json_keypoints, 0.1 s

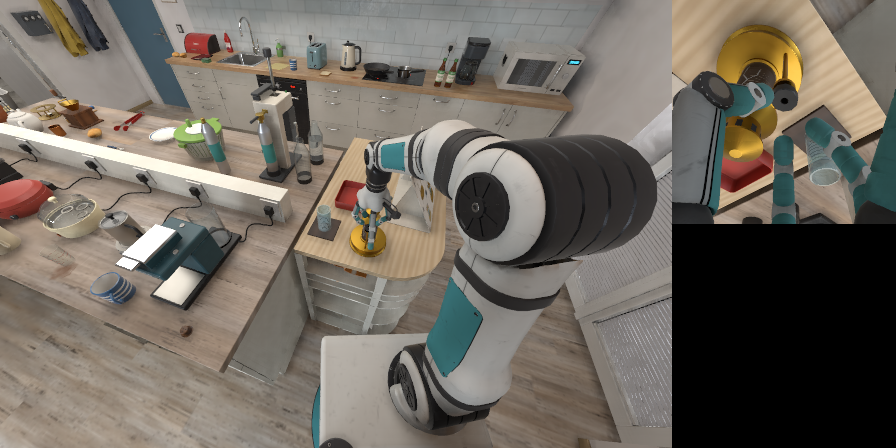R 519 57 208, 2 -1 -100, 42 91 0, 37, tips 0 -27 147, 113 -36 129, 16 22 146, -16 21 147, -113 -37 129. Base. Camera 19 185 777, 65 -2 -76, -2 -100 0
{"arm": {"points": [516.5, 57.9, 327.6, 507.3, 30.8, 207.6, 531.4, 83.0, 207.8], "thumb": [0.0, -26.8, 146.6], "index": [112.7, -36.3, 129.3], "middle": [15.8, 21.5, 146.5], "ring": [-16.0, 21.4, 146.7], "little": [-112.8, -36.9, 129.2]}, "base": [0.0, 0.0, 0.000]}

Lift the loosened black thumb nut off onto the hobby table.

{"arm": {"points": [516.9, 57.9, 319.7, 501.0, 35.0, 199.5, 537.8, 79.2, 200.0], "thumb": [0.0, -26.9, 146.6], "index": [112.8, -36.4, 129.2], "middle": [15.7, 21.4, 146.6], "ring": [-15.6, 21.1, 146.9], "little": [-113.1, -37.0, 128.9]}, "base": [0.1, -0.1, 0.000]}
